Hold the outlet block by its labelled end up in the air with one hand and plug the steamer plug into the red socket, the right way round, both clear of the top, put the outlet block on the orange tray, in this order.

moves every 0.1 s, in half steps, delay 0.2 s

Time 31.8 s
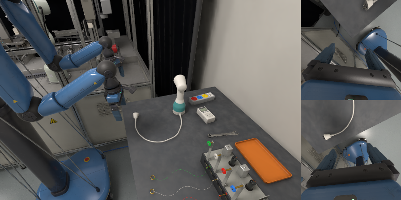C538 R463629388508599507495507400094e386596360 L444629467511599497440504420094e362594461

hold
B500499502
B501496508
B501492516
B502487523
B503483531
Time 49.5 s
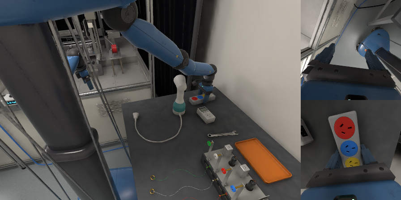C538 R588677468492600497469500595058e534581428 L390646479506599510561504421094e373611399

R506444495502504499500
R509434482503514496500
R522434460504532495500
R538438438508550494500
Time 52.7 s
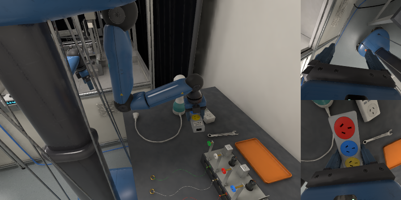C538 R555648393517598509599483497058e469613388 L390646479506599510561504420094e373611398

R498498521 B495501494
R497498524500496500500 B495501493
R497498529 B494501491
R498498530500496500500 B493501490
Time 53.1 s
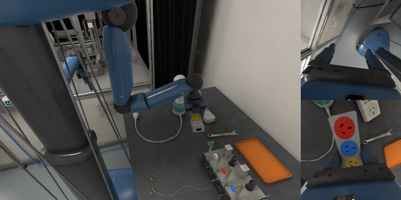C538 R555648393517598509599484497058e468613385 L392646478506599509559504419094e374611398

R497498533500496500500 B492501489
R497498538502494499500 B491501488
R496498540502494499500 B491502487
R495498543500494500500 B490502486
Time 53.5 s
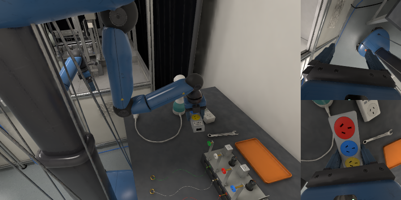C538 R555648393517598509599483497058e469613380 L395646476507599509556504418094e375611396

R493498548500494500500 B490502486
R494498550503494501500 B489502485
R494498550503494501500 B488502484
R493498553500494500500 B488502483
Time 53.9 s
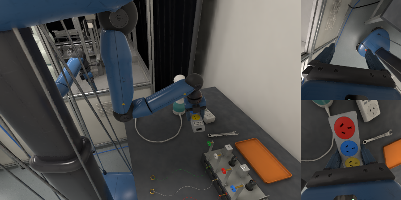C538 R555648393517598509599483498058e470613372 L400646472507599509553504415094e376611394

R492498556500492500500 B488503482
R493498560500492500500 B487503481
R492498563502492499500 B486503481
R492498563502492499500 B486503480
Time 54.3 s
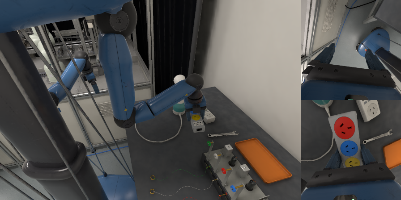C538 R555648393517598509599484498058e473613364 L405646468508599509548504412094e377611391

R493498564501492502500 B485503479
R493498566501492502500 B485503479
R493498566502492499500 B485503479
R491498570502492499500 B484503478
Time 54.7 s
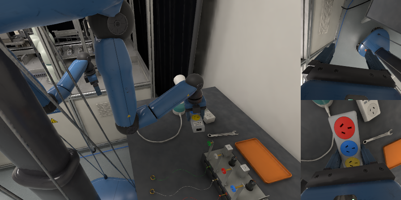C538 R555648393516598509599484497058e476614355 L411646462508599508542504410094e378611387

R490498573500490500500 B484503478
R492496572500490500500 B484503478
R492496572500490500500 B484503477
R491498574503490501500 B483503476
